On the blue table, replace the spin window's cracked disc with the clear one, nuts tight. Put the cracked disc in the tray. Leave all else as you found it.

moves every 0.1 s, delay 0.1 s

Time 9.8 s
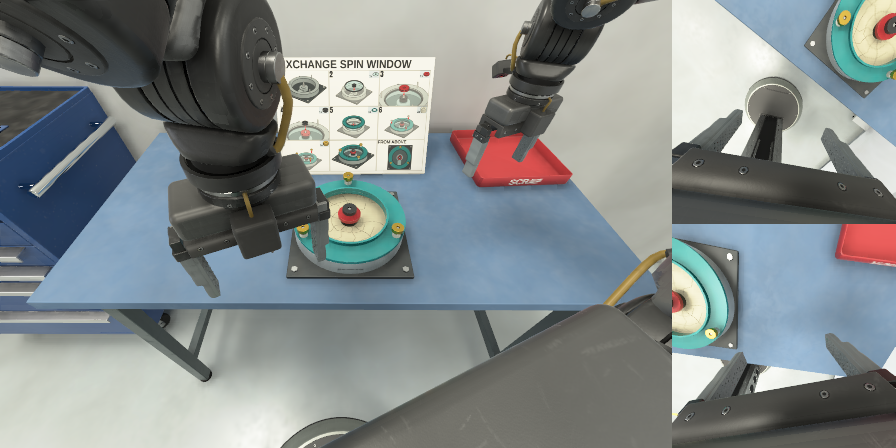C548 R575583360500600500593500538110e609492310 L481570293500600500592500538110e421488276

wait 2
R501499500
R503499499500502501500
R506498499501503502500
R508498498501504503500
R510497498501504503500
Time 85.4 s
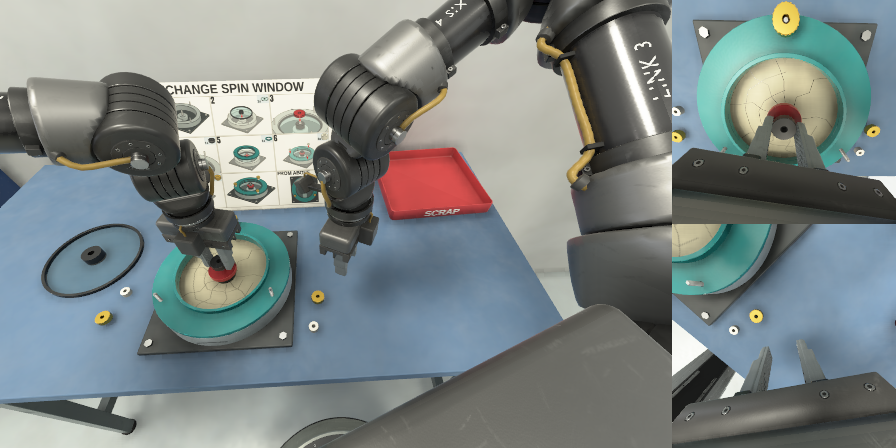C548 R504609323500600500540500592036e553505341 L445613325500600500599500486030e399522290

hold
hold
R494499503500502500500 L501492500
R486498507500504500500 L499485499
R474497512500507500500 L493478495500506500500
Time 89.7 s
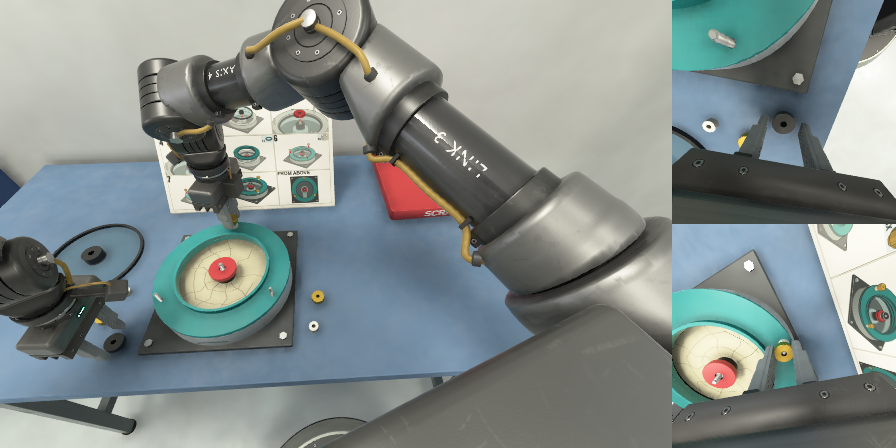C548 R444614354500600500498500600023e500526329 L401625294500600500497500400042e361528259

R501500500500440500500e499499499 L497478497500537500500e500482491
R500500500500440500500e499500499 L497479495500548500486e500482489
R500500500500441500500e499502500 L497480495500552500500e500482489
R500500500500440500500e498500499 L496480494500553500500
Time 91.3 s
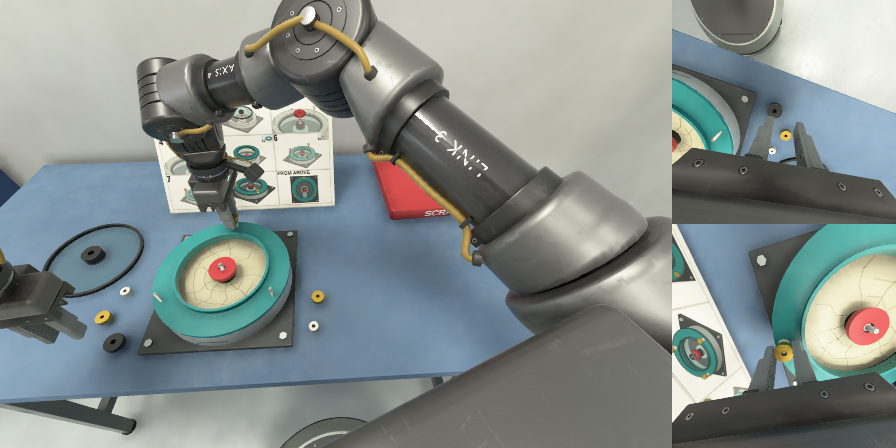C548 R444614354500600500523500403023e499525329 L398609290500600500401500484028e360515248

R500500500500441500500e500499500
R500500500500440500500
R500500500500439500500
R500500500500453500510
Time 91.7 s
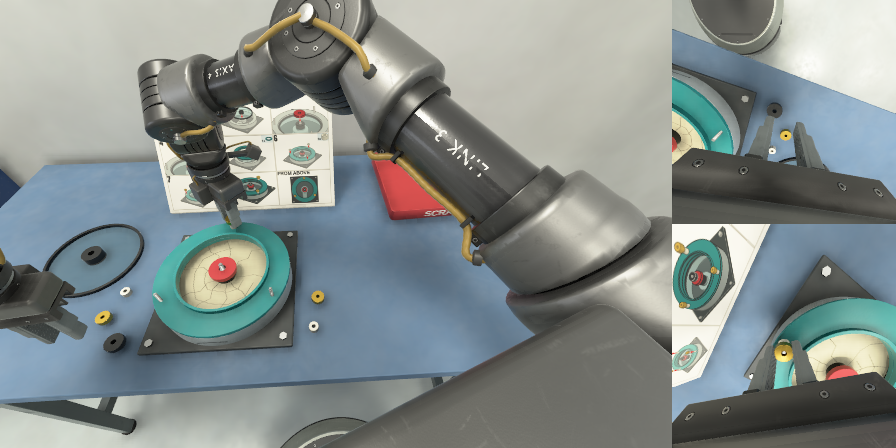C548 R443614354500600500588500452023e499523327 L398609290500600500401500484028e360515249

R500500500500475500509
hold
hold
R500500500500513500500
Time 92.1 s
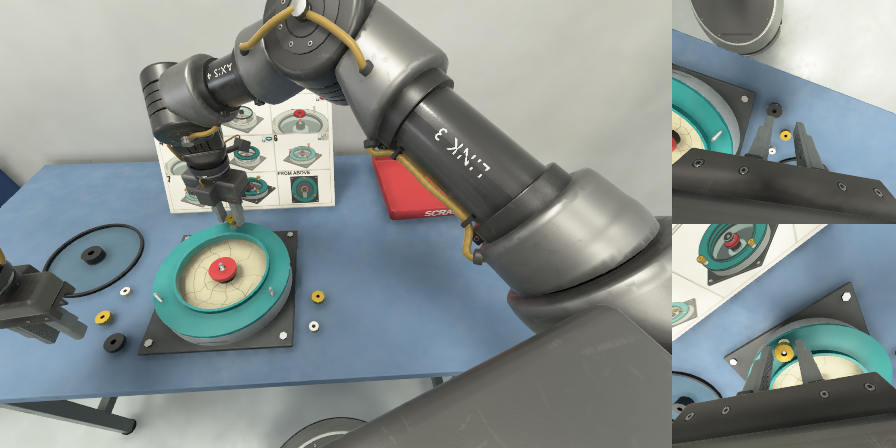C548 R444614354500600500596500473032e499521327 L398609290500600500401500484028e360515248

R500500500500535500500
R500500500500553500500
R501499500500559500500e503516509
R501500500500559500500
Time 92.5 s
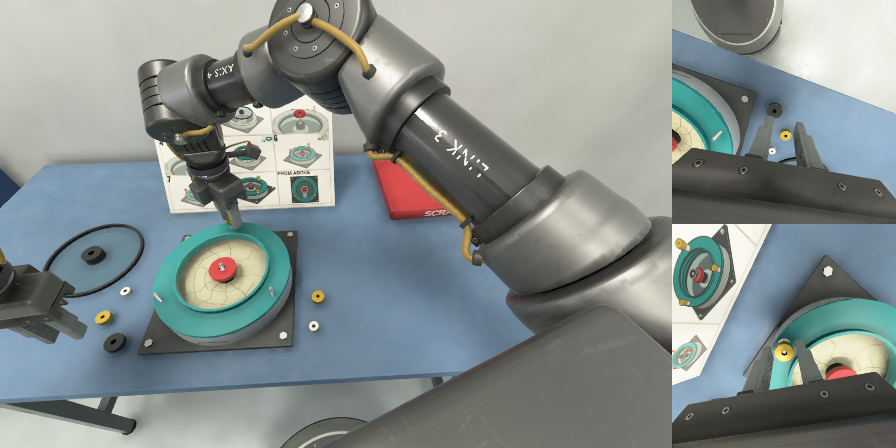C548 R444614354500600500562500422032e500526329 L398609290500600500401500484028e360515249

R501500500500559500500
R500500500500559500500
R500500500500560500500e500507502
R500500500500560500500e499502500
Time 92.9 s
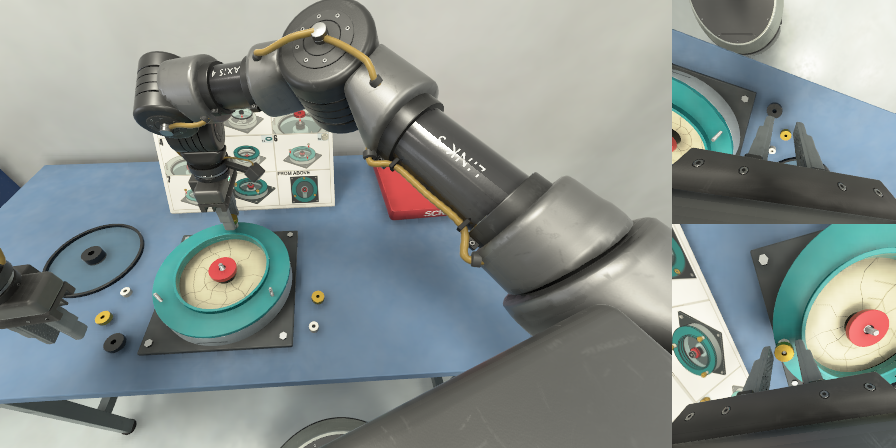C548 R444614354500600500483500401032e500531331 L398609290500600500401500484028e360515249

R500500500500559500500e499499499
R500500500500560500500e499499499
R500500500500559500500e499499499
R500499500500559500500e499499499
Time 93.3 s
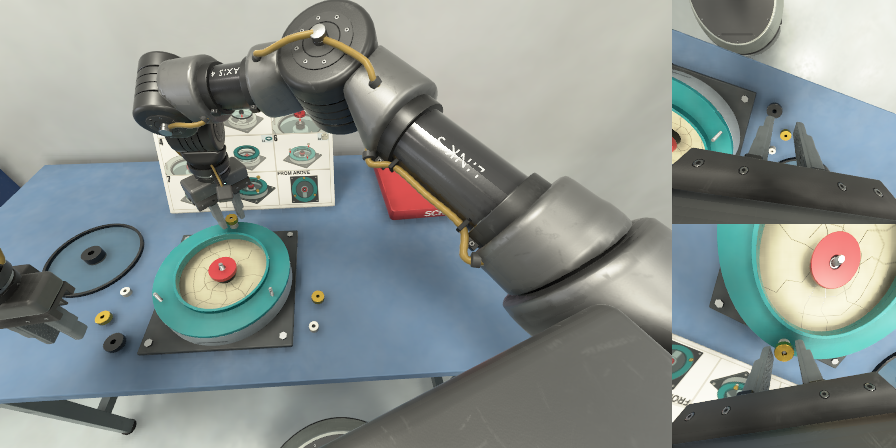C548 R444614354500600500416500446032e500531331 L398609290500600500401500484028e360515249

R501500499500559500500e499501500
R501500499500560500500e499500500
R501500500500559500500e499500500
R500500500500559500500e499498499
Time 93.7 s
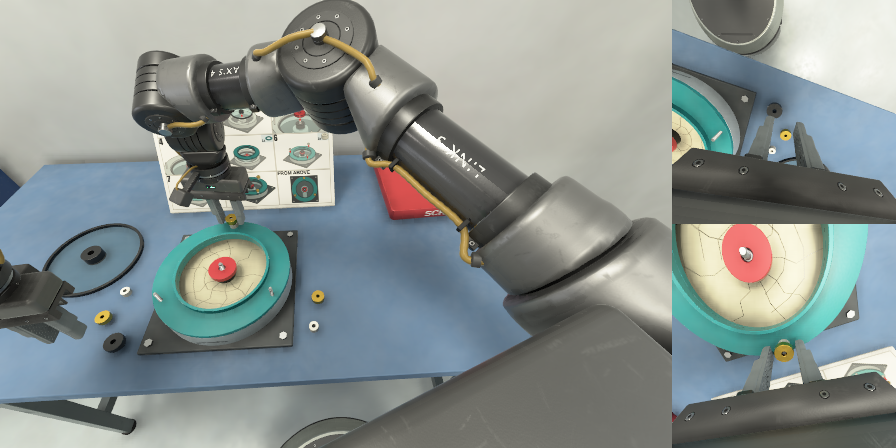C548 R444614354500600500404500527032e500530331 L398609290500600500401500484028e360515248

R500500500500560500500
R500500500500560500500e499502500
R500500500500560500500e500500500
R500499500500559500500e500497499
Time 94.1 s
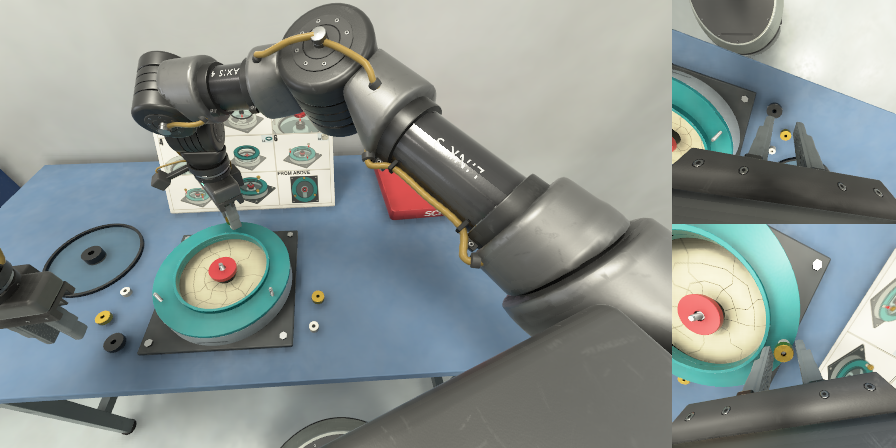C548 R444615354500600500455500589032e500531331 L398609290500600500401500484028e360515248

R500499500500560500500e501499500
R501500500500560500500e501501501
R500500500500559500500e501499500
R500500500500548500468
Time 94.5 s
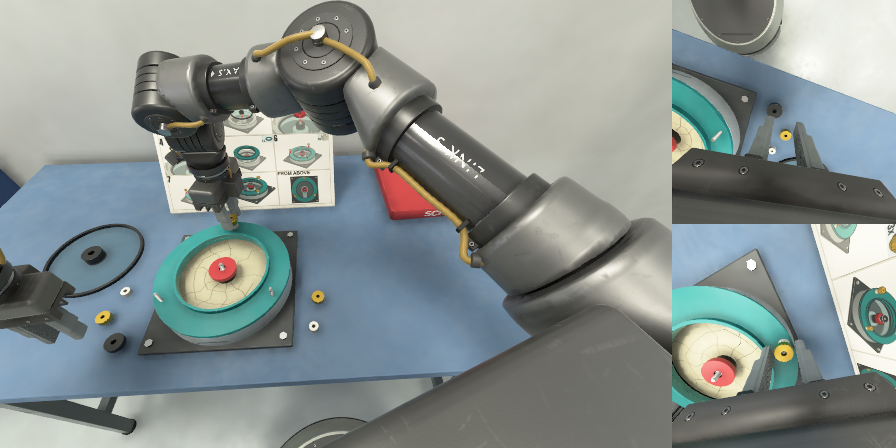C548 R444615354500600500536500593032e500531331 L398609290500600500401500484028e360515249

R500499500500525500500e500498499
hold
R501500500500501500500
hold
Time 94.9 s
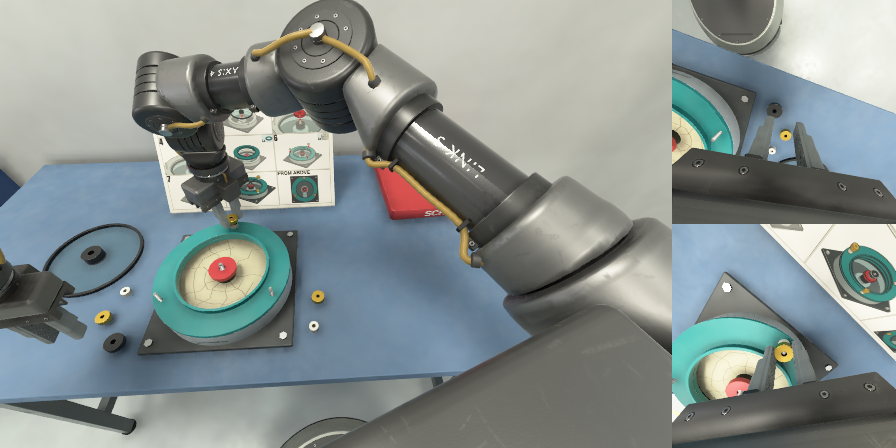C548 R444614354500600500556500583023e500530331 L398609290500600500401500484028e360515249

hold
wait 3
R500500500500476500500
R500500500500453500500
R500500500500441500500
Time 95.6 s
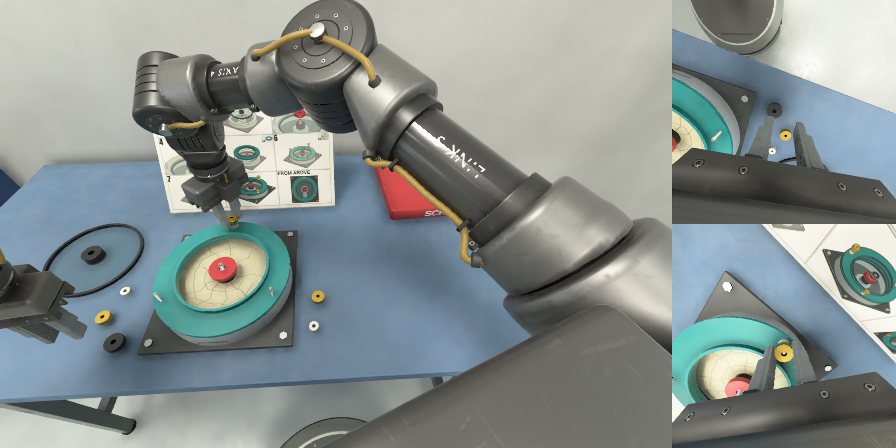C548 R444614354500600500538500593023e500529330 L398609290500600500401500484028e360515249

R501500500500441500500
R501500500500440500500e500492497
R501500500500440500500e499496498
R501500500500440500500e498499499
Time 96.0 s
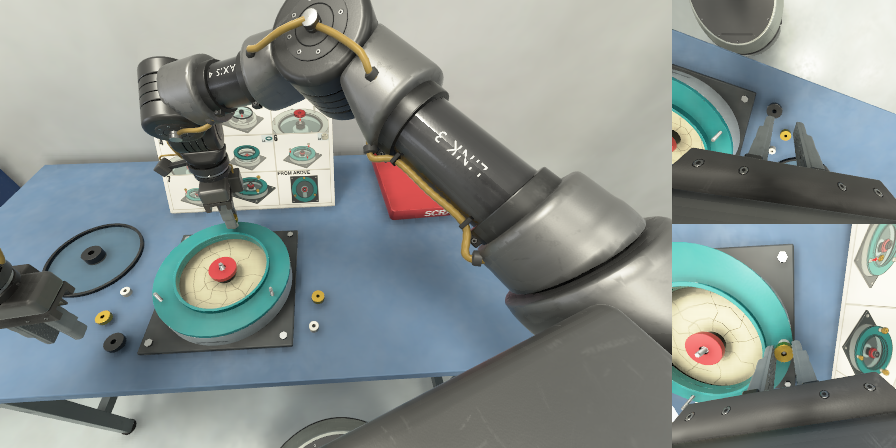C548 R444614354500600500457500590023e500525329 L398609290500600500401500484028e360515249

R501500500500440500500e499500500
R501500500500440500500e499500500
R501500501500440500500e499501500
R501500501500440500500e499501500
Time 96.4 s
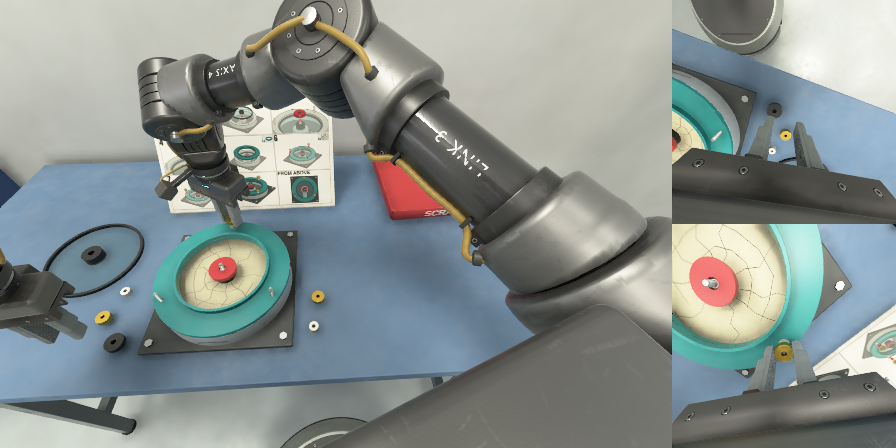C548 R444614354500600500404500529023e500525329 L398609290500600500401500484028e360515249

R500500501500440500500e499501500
R500500501500440500500e499500499
R500500501500441500500e499500499
R500500501500440500500e500499499
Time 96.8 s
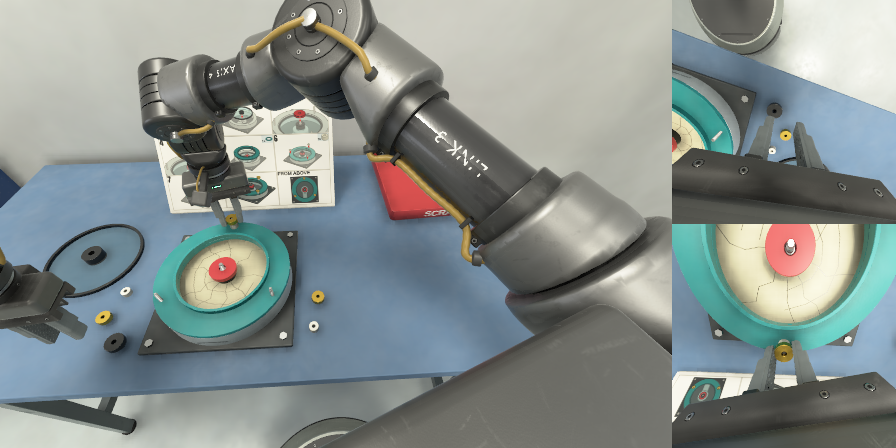C548 R444614354500600500415500448023e499525329 L398609290500600500401500484028e360515249

R500500501500441500500e500500500
R500500501500440500500e500500500
R500500500500440500500e501499500
R500500500500440500500e501499500
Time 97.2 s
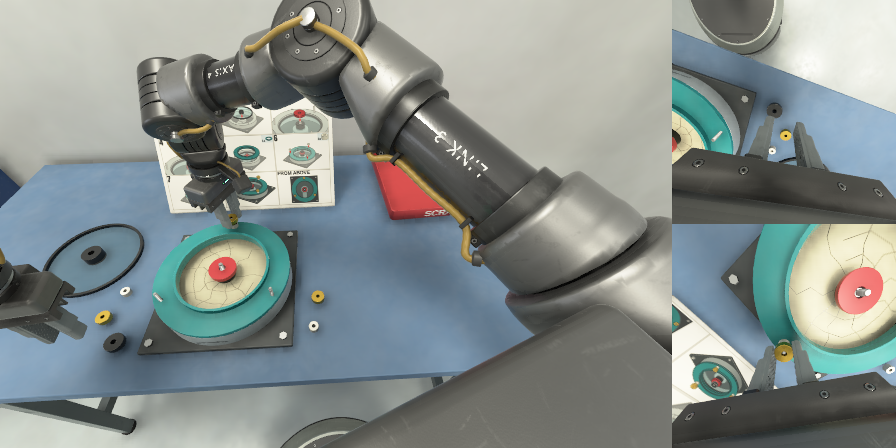C548 R444614354500600500482500402023e499525329 L398609290500600500401500484028e360515249

R500500500500441500500e502501501
R500500500500440500500e501499500
R500500500500440500500e501499500
R500500500500440500500
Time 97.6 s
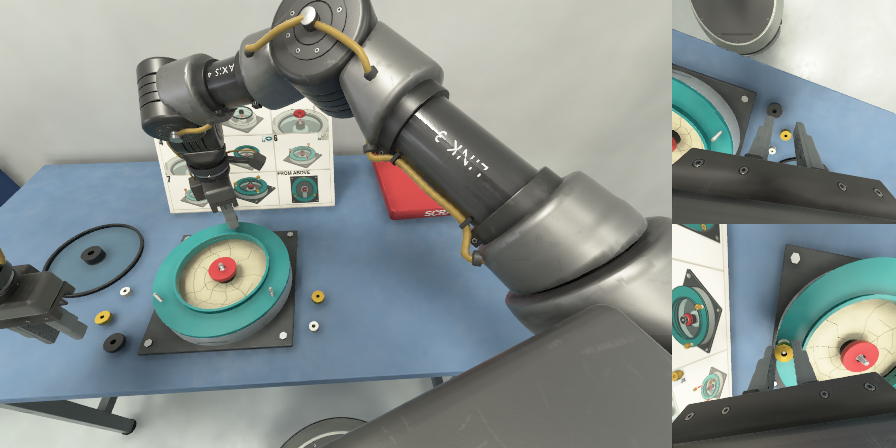C548 R444614354500600500561500420023e499525328 L398609290500600500401500484028e360515249

R500500500500444500510e500494497
R500500500500464500508
R500500500500485500500
hold
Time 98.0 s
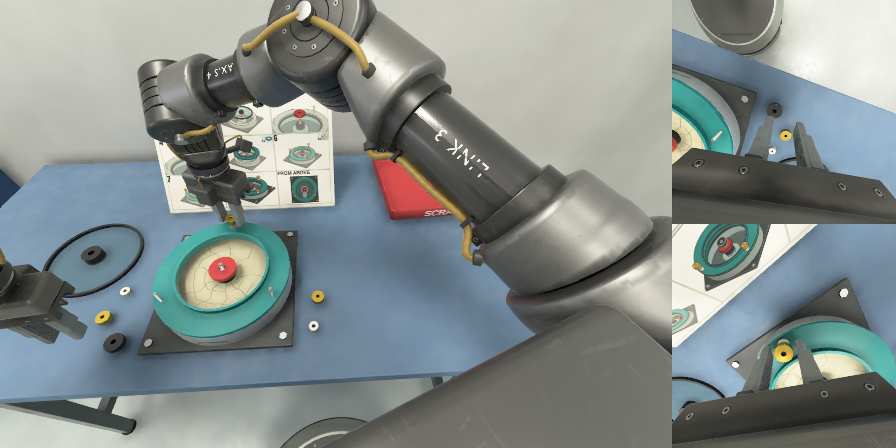C548 R444614354500600500596500472033e499523328 L398609290500600500401500484028e360515248

R500499500500504500500
R500499500500524500500
R500500500500545500500
R501501500500557500500
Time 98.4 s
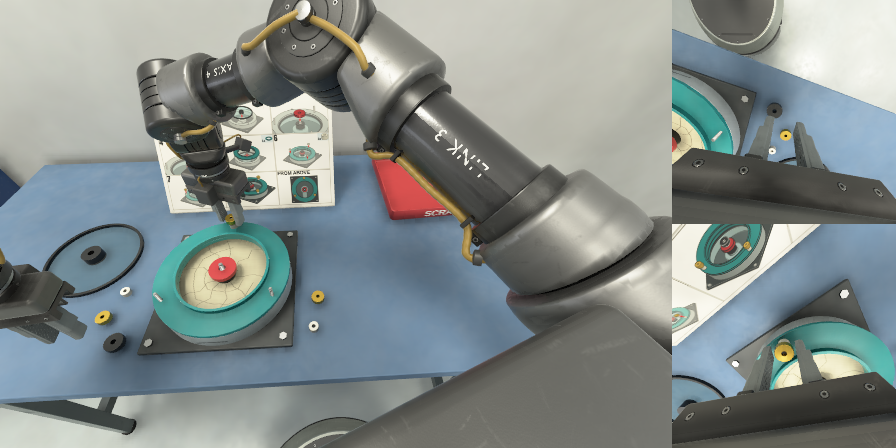C548 R443614354500600500588500453031e499525329 L398609290500600500401500484028e360515249

R500500500500559500500
R500500500500560500500
R500499500500560500500
R501500500500559500500e501507503
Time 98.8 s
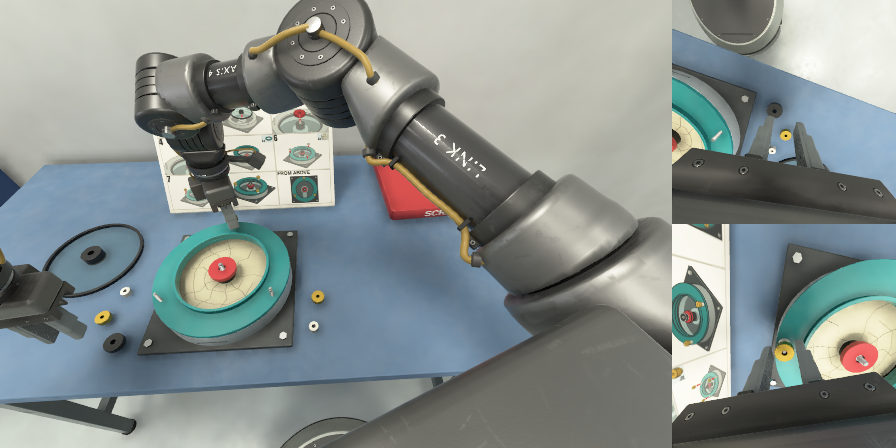C548 R443614354500600500525500403031e500530331 L398609290500600500401500484028e360515248

R501500500500560500500e499500500
R501500500501560500500e500498500
R500500499501560500500e498499499
R500500499500560500500e500500500
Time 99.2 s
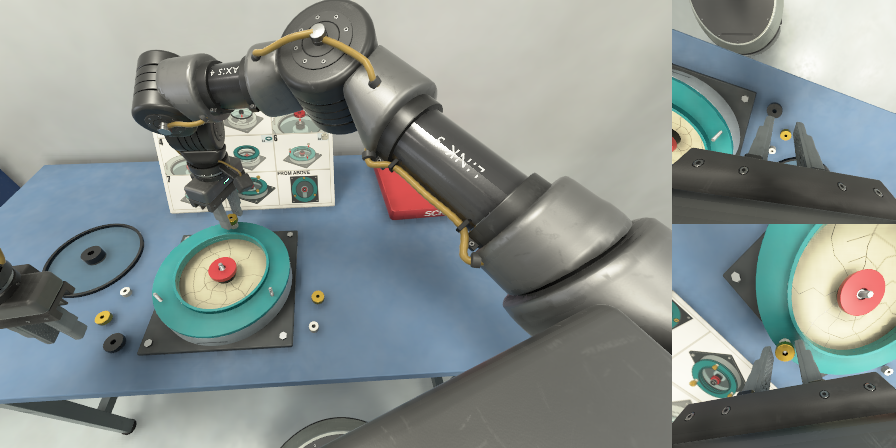C548 R444614354500600500445500416031e500531331 L398609290500600500401500484028e360515249

R500500500500560500500e499499499
R500500501500560500500e501500500
R500500500500560500500e499500499
R500500500500560500500e501500500
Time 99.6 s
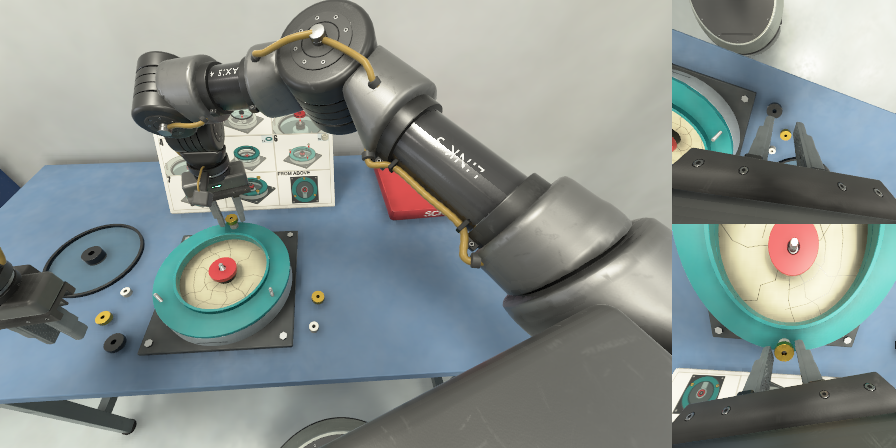C548 R444614354500600500401500485031e500531331 L398609290500600500401500484028e360515249

R500499500500559500500e500500500
R500500499500559500500e500500500
R500500499500560500500e501499500
R500500500500560500500e500500500
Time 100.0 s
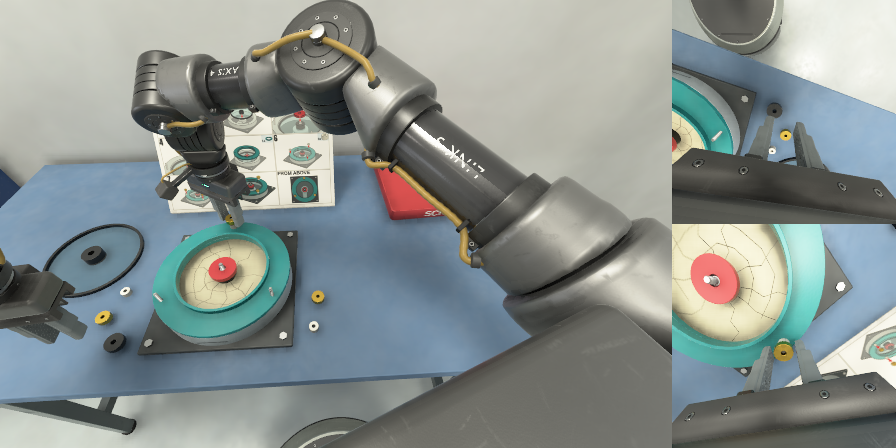C548 R444614354500600500423500564031e500530331 L398609290500600500401500484028e360515248

R501499500500559500500e501501501
R501500500500560500500e501501501
R500500500500556500500e501499500
R500500500500536500500
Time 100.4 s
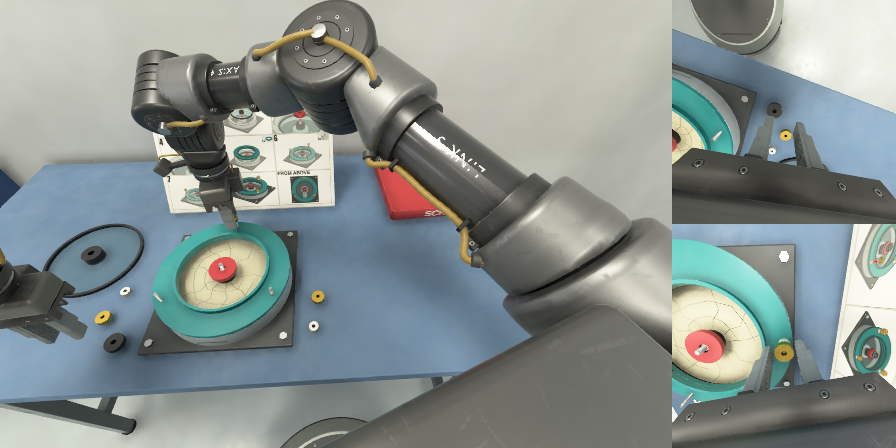C548 R444614354500600500495500600031e500531331 L398609290500600500401500484028e360515249

R500500500500515500500
hold
R500500500500500500469
hold
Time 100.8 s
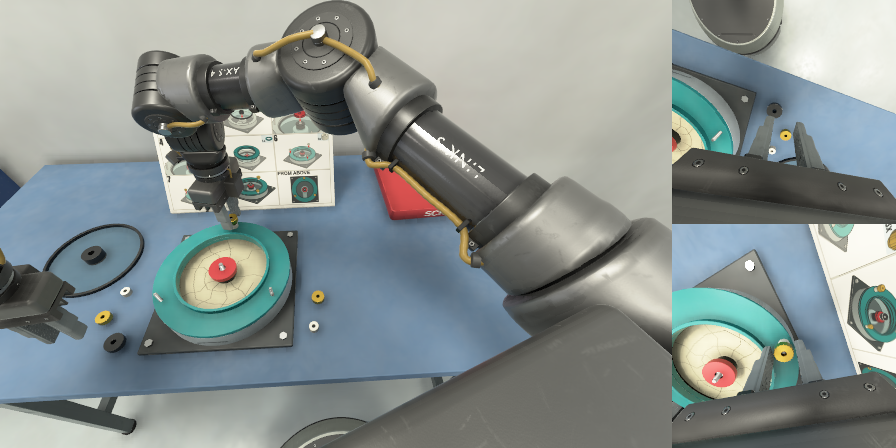C548 R444614354500600500518500598031e500531331 L398609290500600500401500484028e360515249

hold
hold
R500499500500496500500
R500499500500477500500
